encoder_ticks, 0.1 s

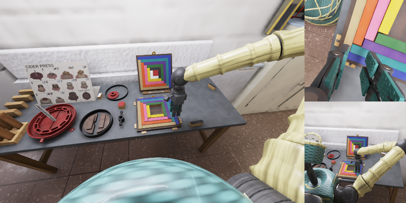R joints 132 46 39 131 -69 -63 -28, 520 -205 814, -15 0 -99, 99 3 -15, 30. Torso joints 499. Base. Camera 130 -11 1347, 68 -9 -73, -13 -99 0
3552,2575,2494,3537,1261,1331,1732,30,499,0,0,2048

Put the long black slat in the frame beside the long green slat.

3602,2654,2443,3574,1204,1309,1704,30,499,0,0,2048
